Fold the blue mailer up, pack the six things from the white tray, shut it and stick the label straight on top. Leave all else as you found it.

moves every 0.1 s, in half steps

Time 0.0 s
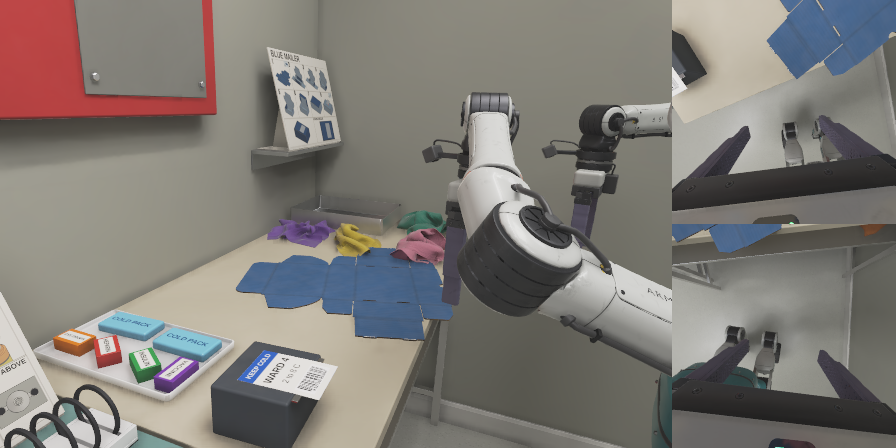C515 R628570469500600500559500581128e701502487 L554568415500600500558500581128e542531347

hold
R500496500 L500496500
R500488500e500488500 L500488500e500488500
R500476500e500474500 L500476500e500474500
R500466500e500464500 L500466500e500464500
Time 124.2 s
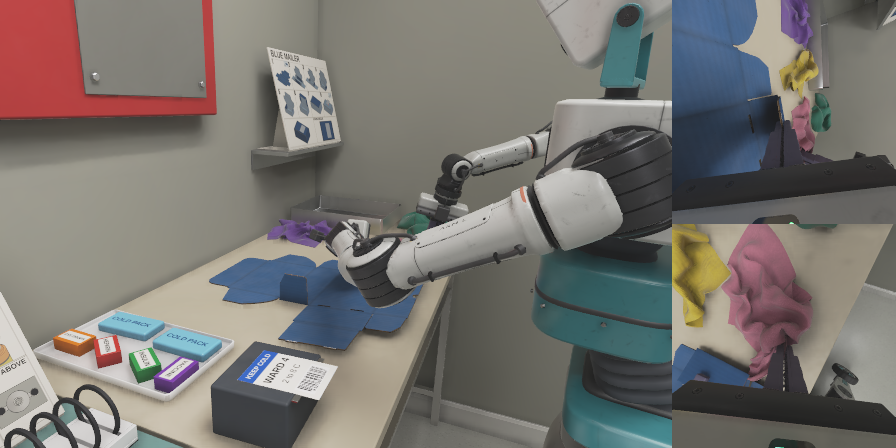C515 R563601542481597511596521484003e649516544 L524597529528545585512411543002e518555398

R497508520498502482500
R495508520498500484500
R493506519500500484500
R489504519500500484500
R486504516500502486500
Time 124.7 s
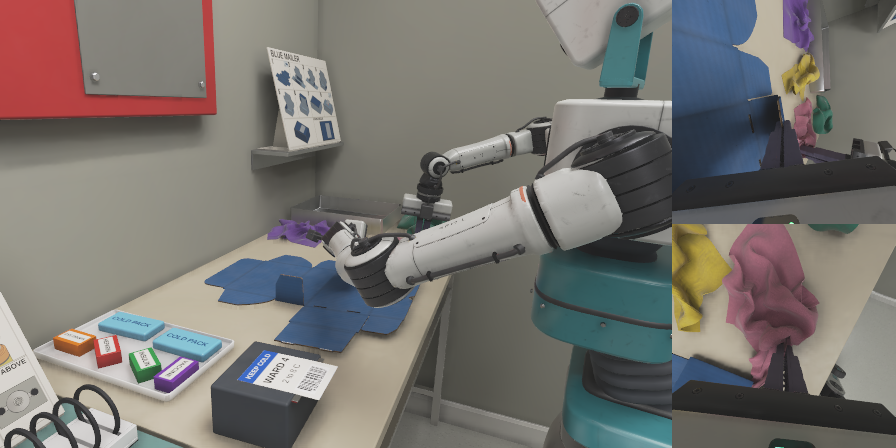C515 R558602544492599508598509484003e637515545 L521597528527545585513411543002e517555398

R486504516500502488519
R494500513501500490500
R501494508501500494537
R500490502
R500484502502500500508e502486500 Le500502502
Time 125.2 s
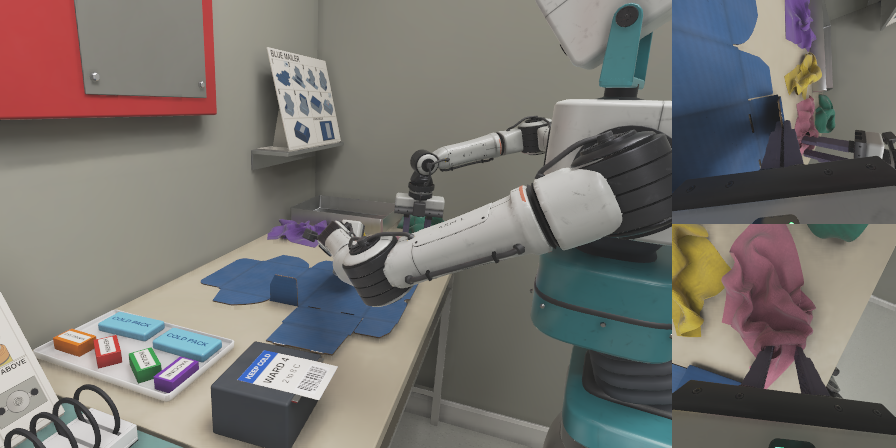C515 R557601546498600507599503483040e631515544 L520598526528547584515412544002e516554397

R500466500
R500448500500500500504
R500440500
R500440498500500500503
R498440500
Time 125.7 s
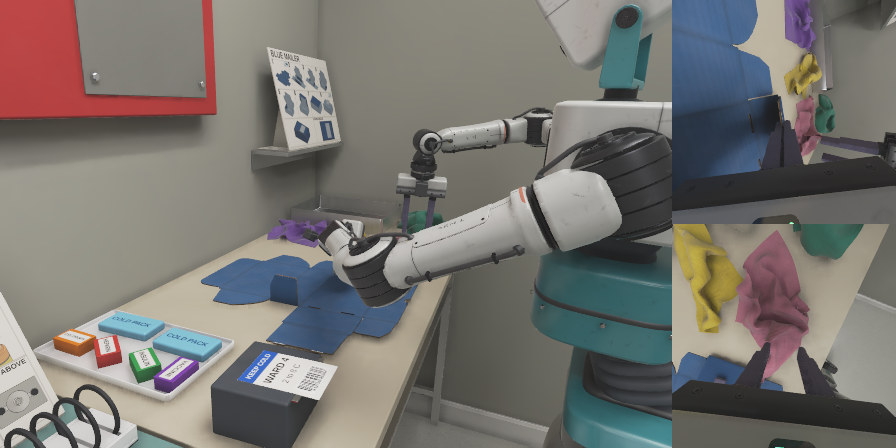C515 R557586546497600508599504483050e633510544 L520597527528547584515412544002e516554397

R500446500
R500466500
hold
hold
hold
hold
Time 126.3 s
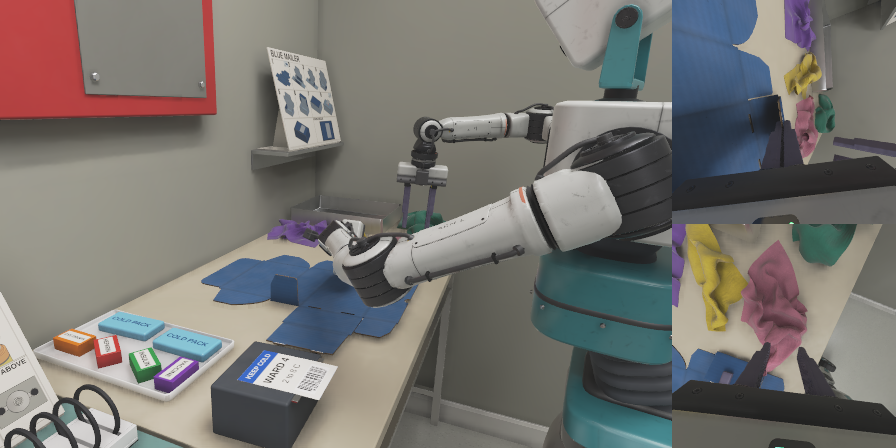C515 R557580546497600508599504483050e633508544 L520597527528547584515412544002e516554397

L500500498498500500500
L500498498496500501500
L503496496492502503500
L503496492487502504500
L505496491485502506500
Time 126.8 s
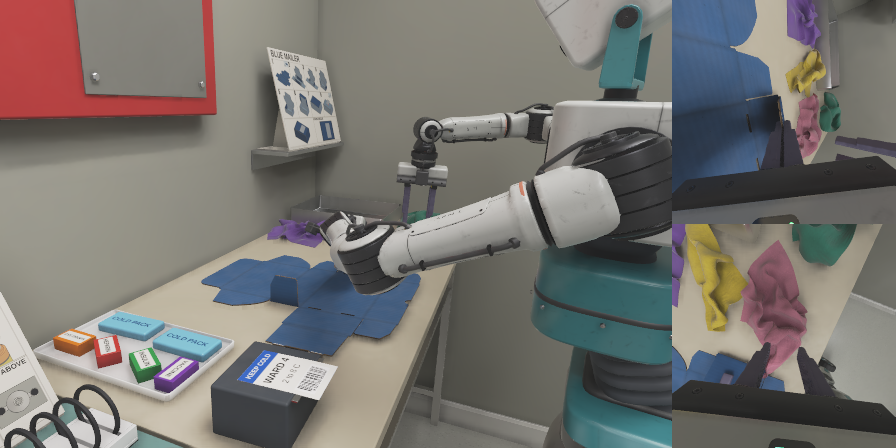C515 R557580546497600508599504483050e633508544 L521597526527553580518415550002e514550398

L506494489481504507500e484452512
L506492487479504509500
L506492485476504511500
L508494485474506511500
L510494485474506511500
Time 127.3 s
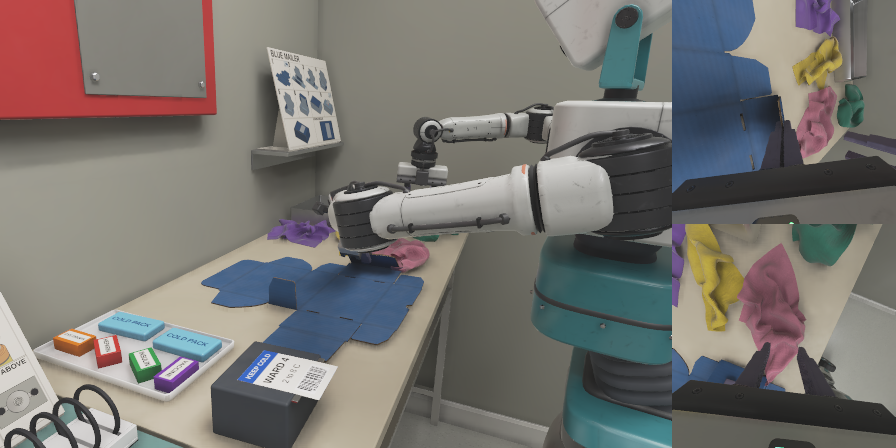C515 R557580546497600508599504483050e633508544 L523595522524573564528431567002e511537403

L508494485474504511500
L508494487476504511500
L508494489478504511500
L508496489481504509500
L505496491483502508500
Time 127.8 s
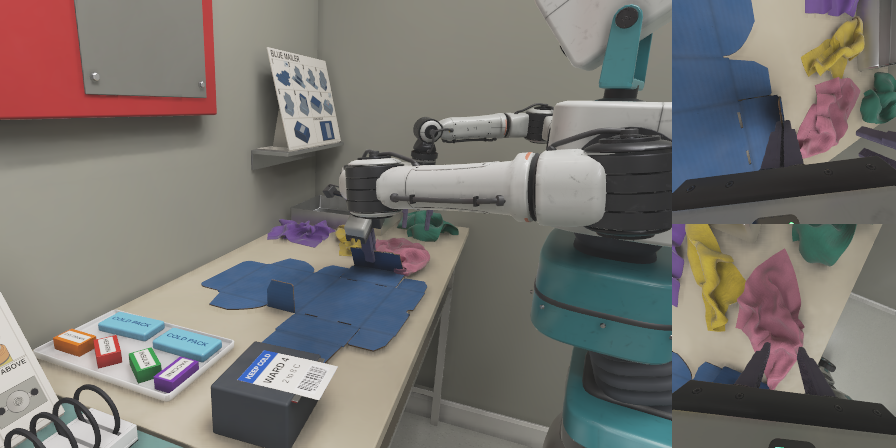C515 R557580546497600508599504483050e633508544 L525594518518587547536450579002e515527411

L505496493487502506500
L505498495491502505500
hold
L500500500498500502500
hold
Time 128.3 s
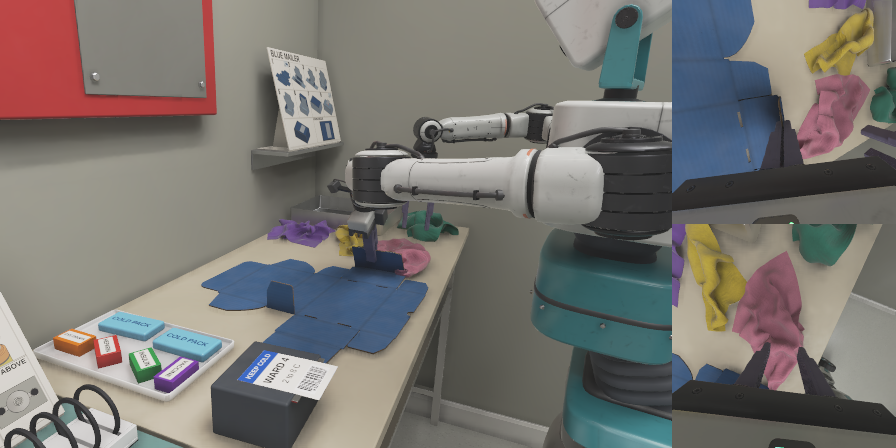C515 R556580546497600508599504483050e633508544 L525593517516590541538456581002e517524415

hold
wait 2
L500496498500500498528
L499492496500500498540
L499492496500500500540
L499492496500500500540
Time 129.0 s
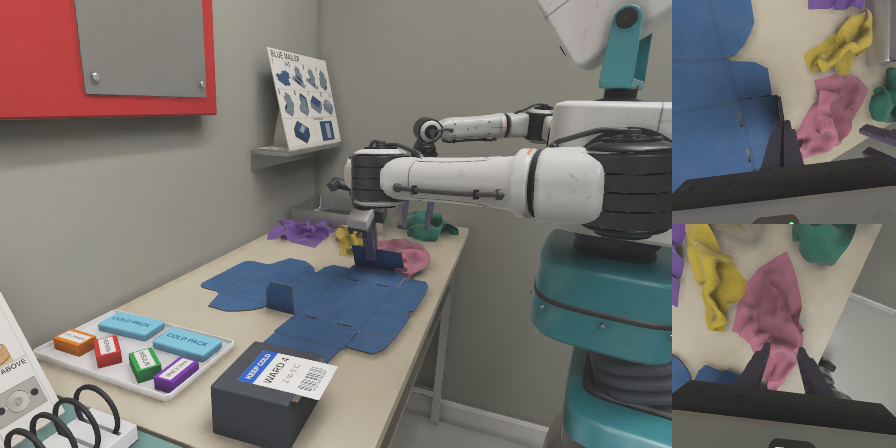C515 R557580546497600508599504483050e633508544 L525592517516590541538456581010e516524414

L499492496500500500540
L499488496500500500540
L497484494500500500540
L495476489500500500522
L491458481
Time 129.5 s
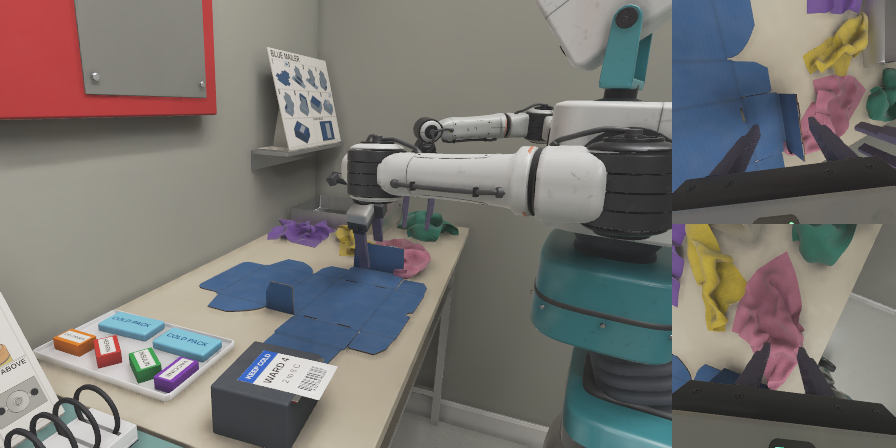C515 R557580546497600508599504483050e633508544 L524588515516590541538456581090e515521412

L488446468498502500497
L477456444493510507500
R499500494500494500505 L466474423486520514492
R496496459500466502500 L456492409481528518500
R489490422502436502500 L453502401479532519495
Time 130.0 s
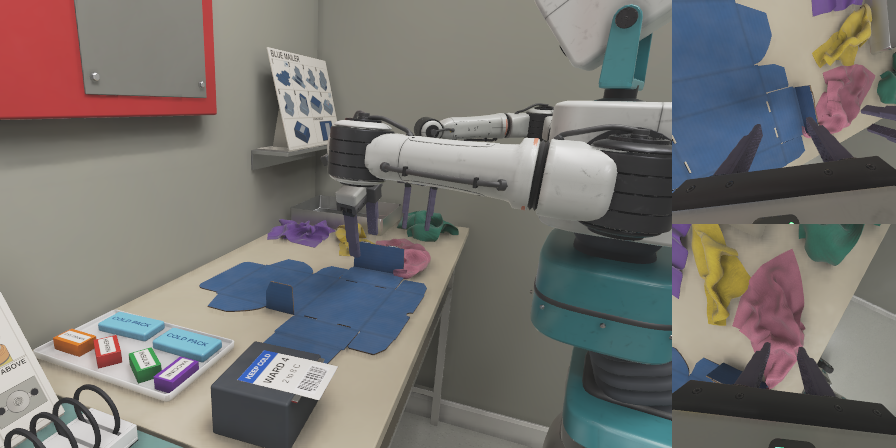C515 R556580544497600508599504489050e634508544 L518578501513593534550465579082e507513402

R487488405502422502500e494490499 L454508397477532521500
R487488403499420504504e490490499 L451508398477532521495
R487488403499422504500e484492498 L451512400477530521500
R487488403500422502500e474492496 L454518407479528519500
R487488403500420502500e468492496 L467544433484522514500
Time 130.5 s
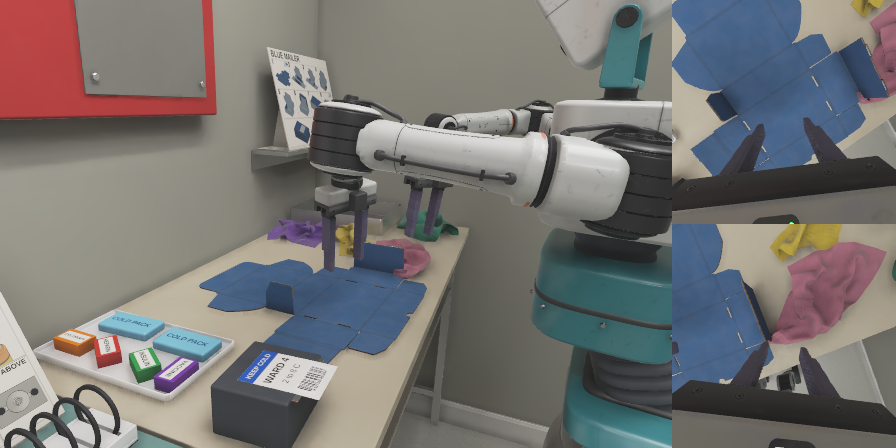C515 R553577515489599503576507565057e630505543 L505581470499599510577494563072e502508389

R488496410499426504500e468498496 L481570463491512509500
R493526436500448502500e474508498 L494586485495504503500
R496556467500472500505e478518499 L498584498498500500503
R498570488 L500558502
R501568496 L502532500
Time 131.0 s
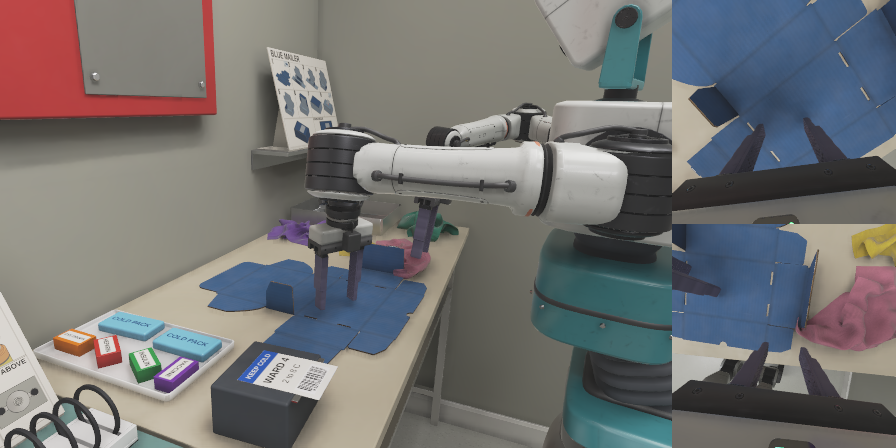C515 R551586501487599498543507590057e622508543 L502601465496600506581500559072e502517388

R502540500 L500520500
R500512500500500502505 L500518500500500502496
L500518500
L500522500
L500522498500500500506
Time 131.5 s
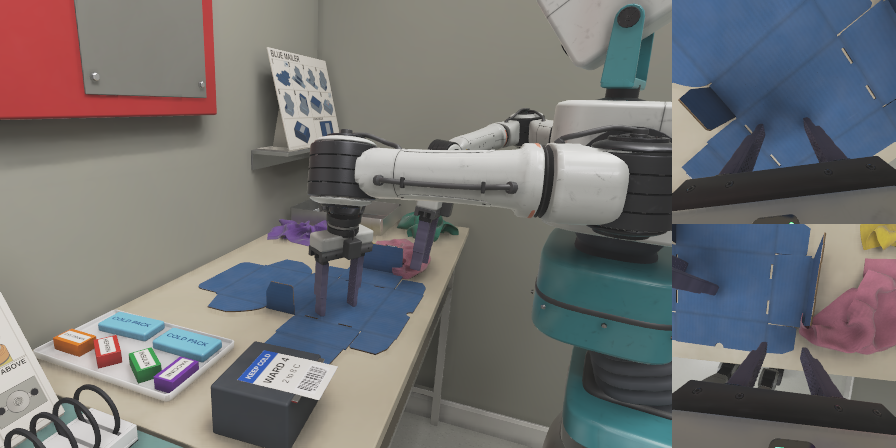C515 R552591500487599498543508590062e622511543 L502604466496600506581500559072e502519389

hold
R498502502498500500503
hold
R498500502
hold
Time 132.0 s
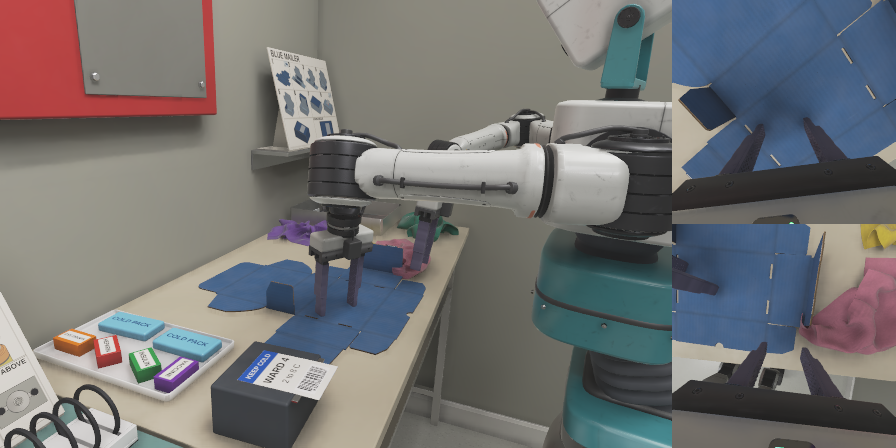C515 R552591500487599497543508590062e623511543 L502604466495600506581500559072e502519389

R498500502500500498503
R498500502500500498494
hold
hold
hold
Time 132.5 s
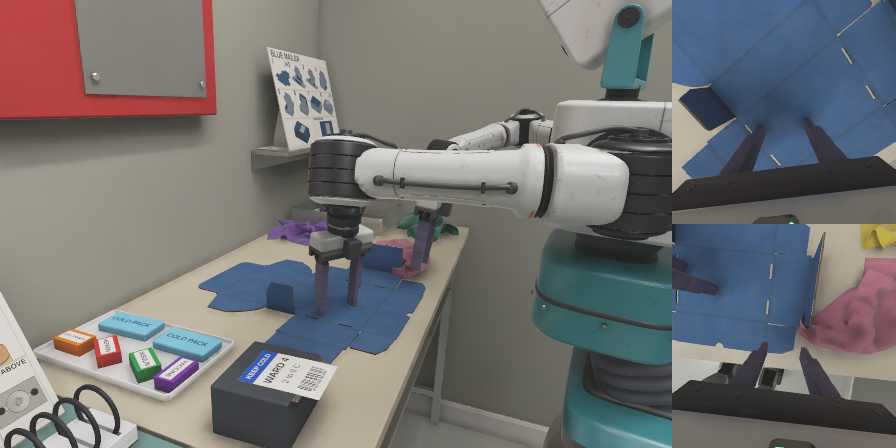C515 R552591500487599497543508590059e622511543 L502604466495600506581500559072e502519389

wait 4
R496502501
hold
R498502502500500500500
hold
R498502502
R498504502
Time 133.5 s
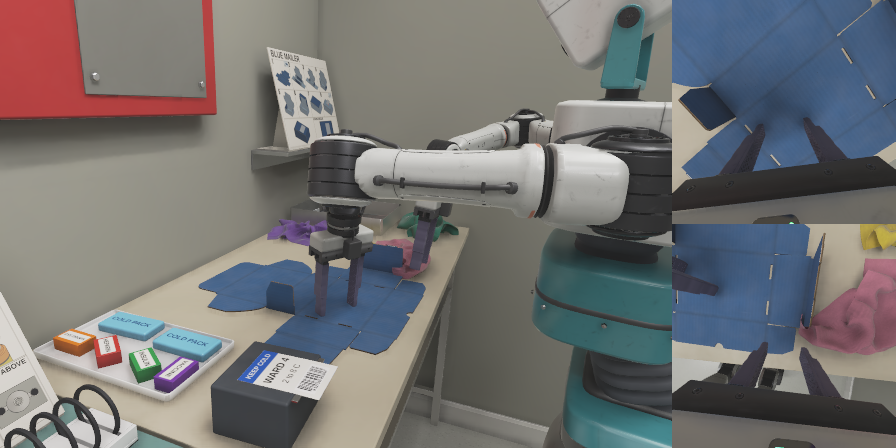C515 R552591501487599498543508590059e622511543 L502604466495600506581500559072e502519389

R495514505500498500500
R493524509500496500500
R491530509500496500500
R491530509500496500500
R494536503
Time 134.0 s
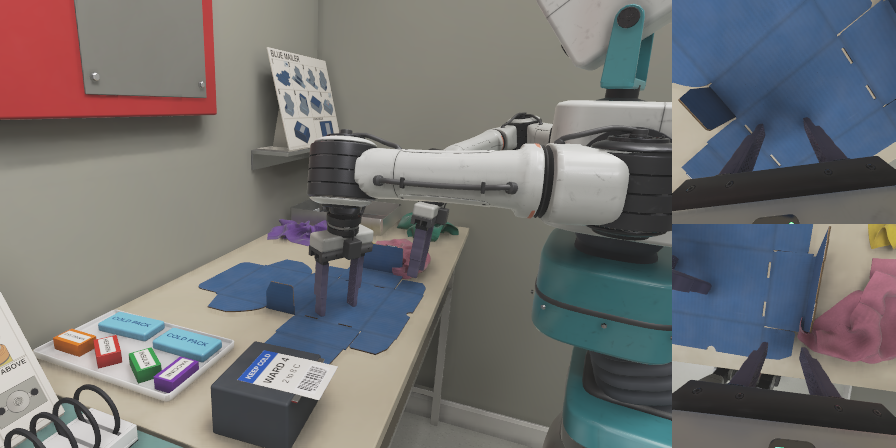C515 R550596502487599497540508591059e621514543 L502604466495600506581500559072e502519389

R494538497
R497534495
R497524495
R495512491
R492506487
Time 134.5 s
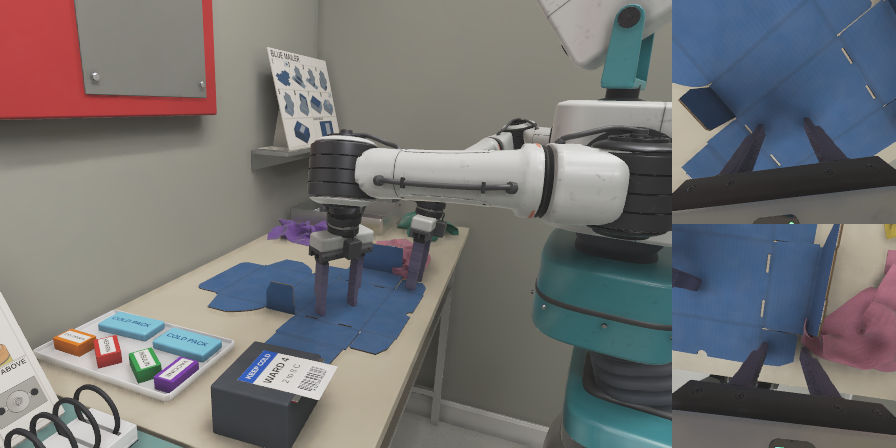C515 R550604501487599498540507591060e619517542 L502604466495600506581500559072e502519389

R488506482
R489502480
R490494484
R493484493
R493474491
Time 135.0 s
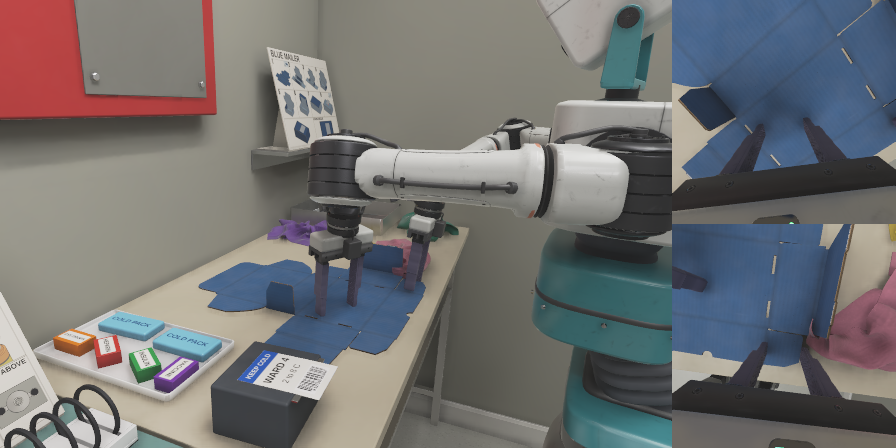C515 R549603499488599499540506591060e616516542 L502604466495600506581500559072e502519389

R490470486 L500522498
R487466478e490478497
R484462472
R479464461496500501496
R473470450495500503509
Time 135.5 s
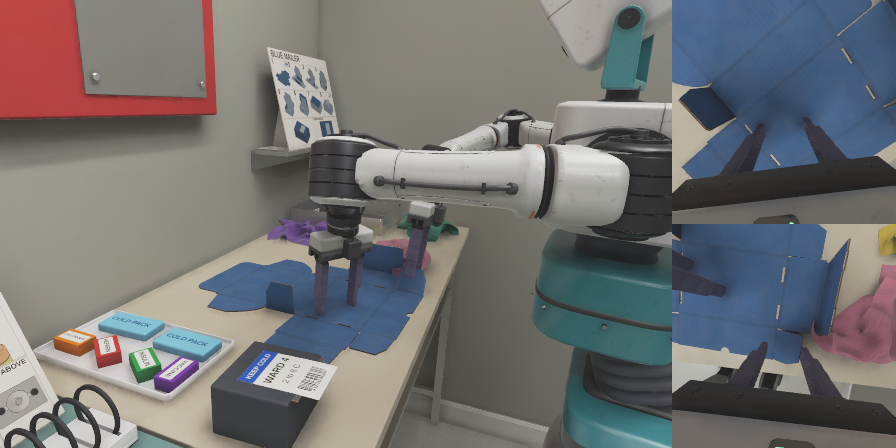C515 R547594495488599499540505591061e612511540 L502604466495600506581500559071e502519389

R468482439495498503500
R463500428
R463524430 L500522500498500498500
R468544439
R476562456 L500522498
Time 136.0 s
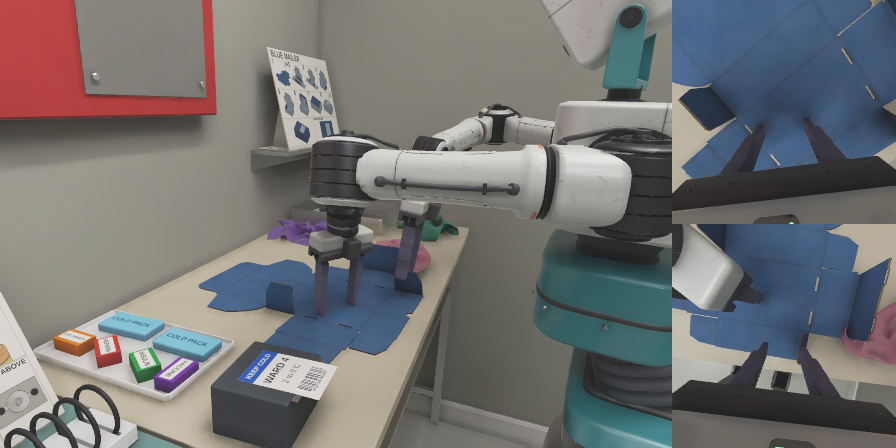C515 R539589476488599499539506592058e597509532 L502604466496600506581500559071e502519389

R483570473
R487554480
R492536487 L500522498
R495520493
R498502500
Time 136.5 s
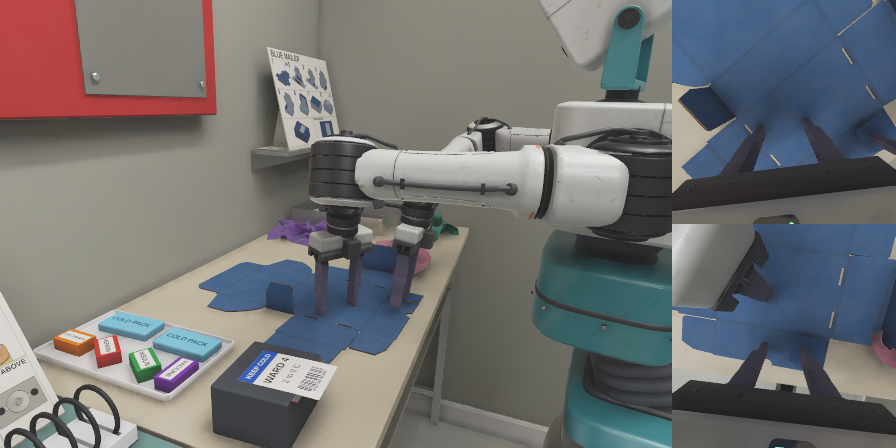C515 R537601472487599498540507592060e592517529 L502604466496600506581500559071e502519389

R501472508
R507446521e522464513
R518438547
R526438562
R518428545
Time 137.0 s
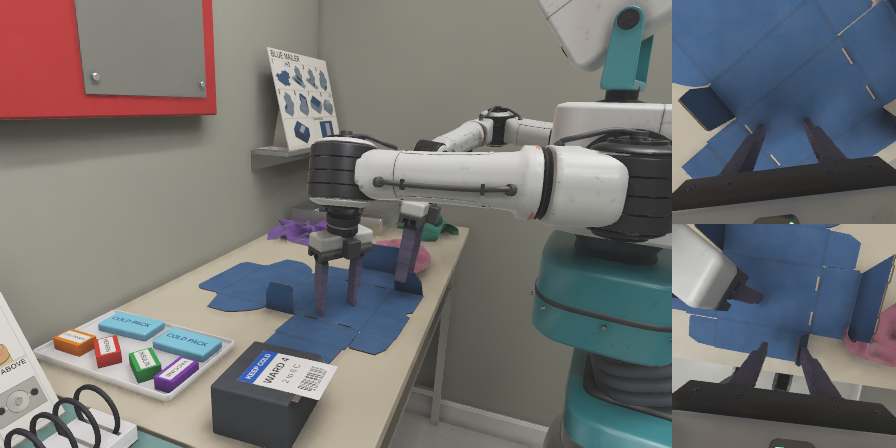C515 R540588481487599497539508592060e602509535 L502604466496600506581500559071e502519389

R497420524
R460442543
R429472577
R412494595e475502489
R408502598e466502483
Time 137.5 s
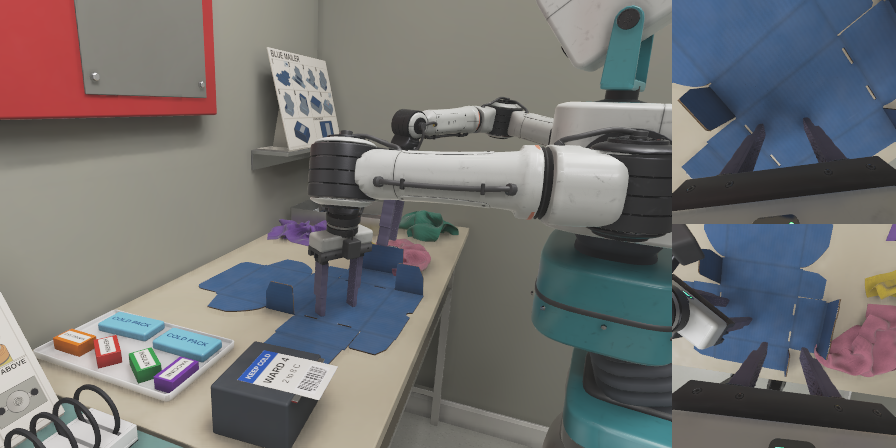C515 R528575497488599497539508592060e602505535 L502604466496600506581500559071e502519389

R405504600
R405506600
R410516595
R422532580
R451558550
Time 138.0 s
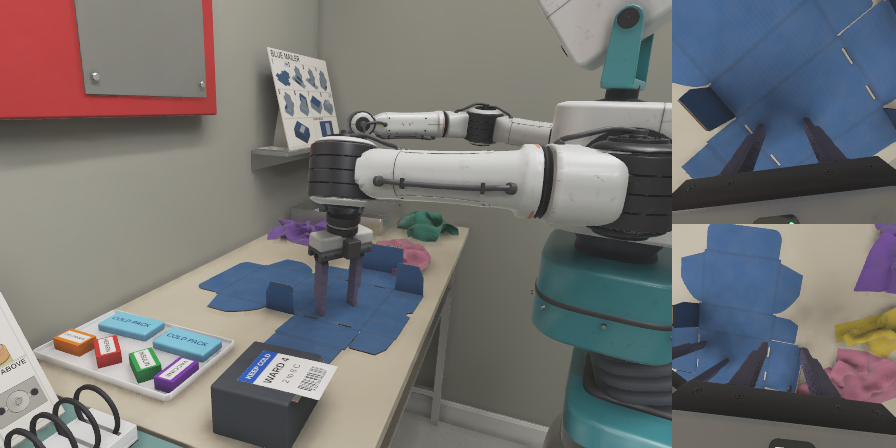C515 R504578521488599496539508592060e587510525 L502604466496600506581500559071e502519389

R479580521
R493590509
R495582505
R496552501
hold
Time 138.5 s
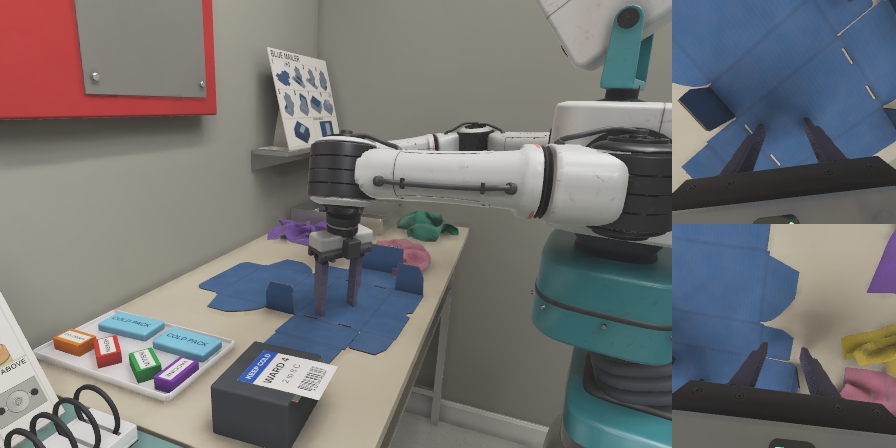C515 R502597524487599497540508592060e584520523 L502604466496600506581500559071e502519389

hold
hold
hold
R498520498500502500500
R497538494
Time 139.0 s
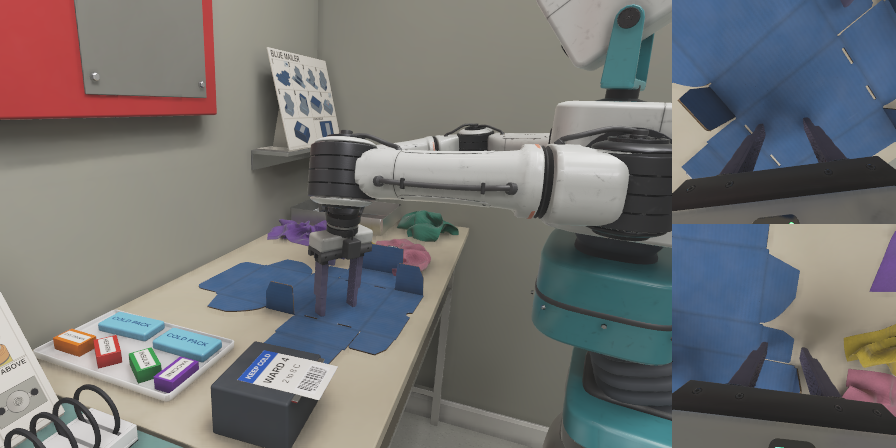C515 R502600523487599497540508591060e585521523 L502604466496600506581500559071e502519389

R497538494
R495526495
R493514491
R492506487
R490504484
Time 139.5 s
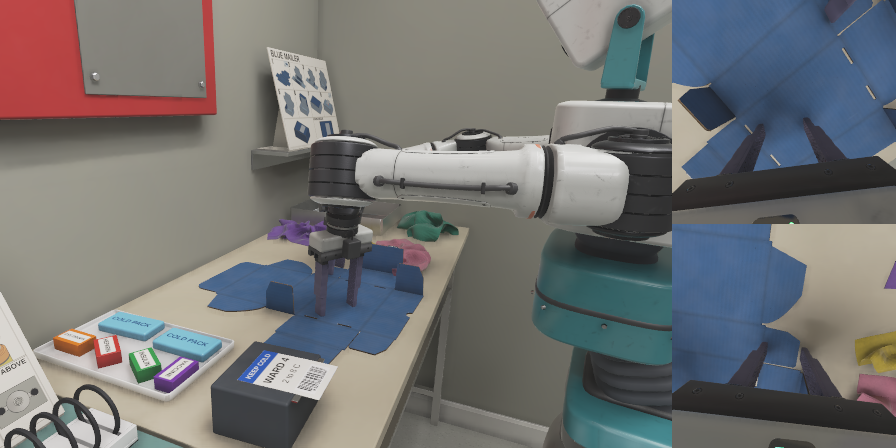C515 R501604521487599498540507591060e583523521 L502604466496600506581500559071e502519389

R490502484
R493494491
R493484491
R493476489
R492470485
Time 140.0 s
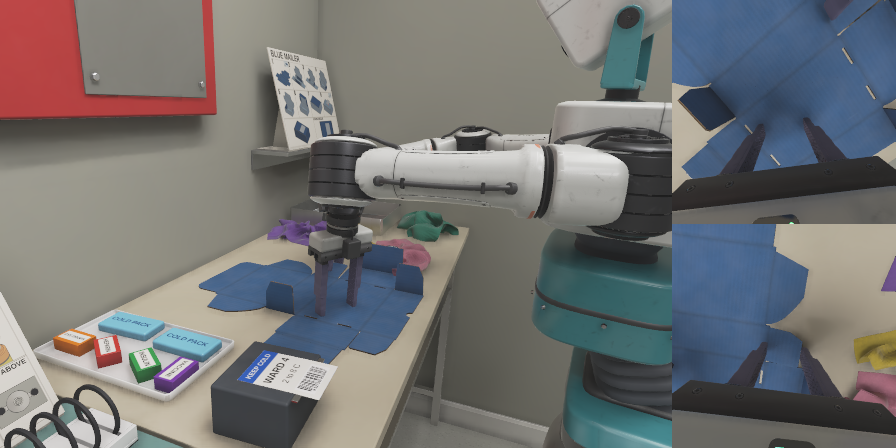C515 R500600520487599499540506591061e582522521 L502604466496600506581500559071e502519389

R487466476
R484464470
R479466459496500501496
R475474448496500501509
R469486435
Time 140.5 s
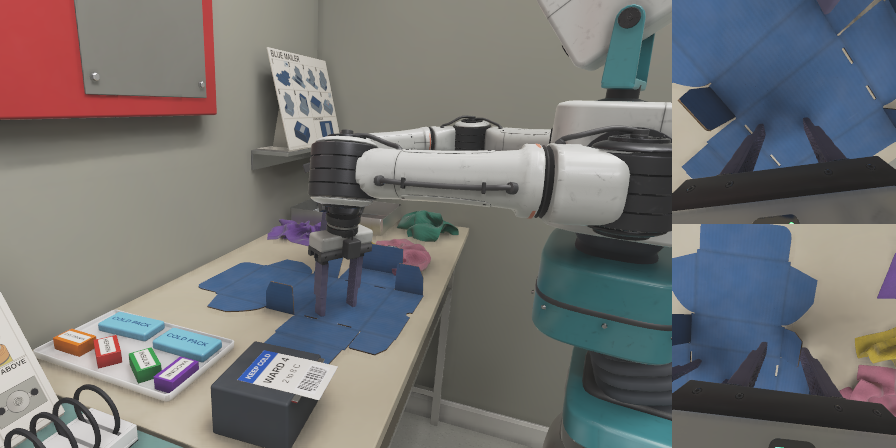C515 R496589512488599500541505591062e580516518 L502604466496600506581500559071e502519389

R465500429
R465524429
R470544439
R478562457
R485568474
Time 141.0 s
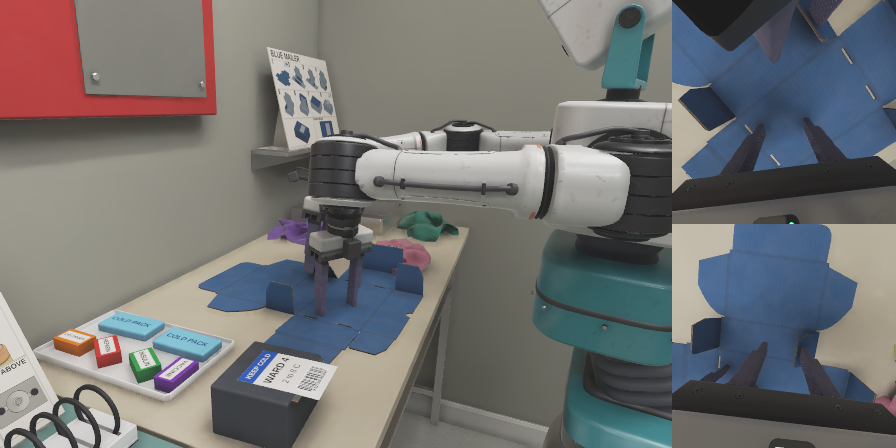C515 R489595496488599498541507591061e572518507 L502604466496600506581500559071e502519389

R487554480
R490536486
R495520493
R498504500
R503474510500500500503
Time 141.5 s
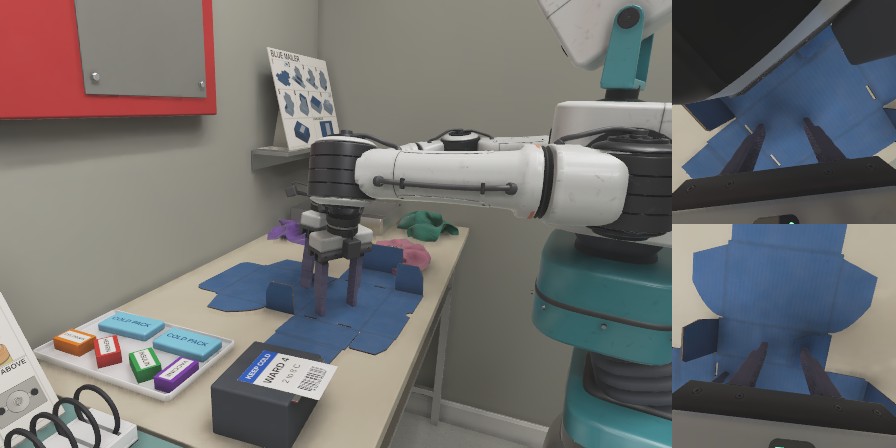C515 R488601493487599498540508591060e570523504 L502604466496600506581500559071e502519389

R509446523
R520438547
R526446562498500500497
R518470545
R506492515
